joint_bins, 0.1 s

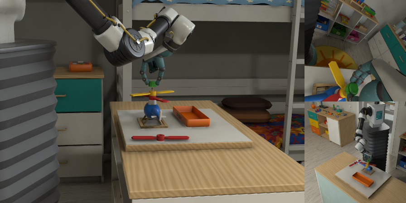R joints 31 26 79 63 -109 -78, 465 -320 186, 0 0 -100, 5 100 0, 23, tips 15 29 124, 24 66 125, 6 66 125, -10 43 56, -22 42 51. Torso joints 453. Base. Camera -952 -856 419, 92 35 -20, 36 -93 2

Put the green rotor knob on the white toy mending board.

128 128 129 129 127 129 20 128 128 128 128 128 128 128 128 128 128 128 128 128 128 128 128 128 128 128
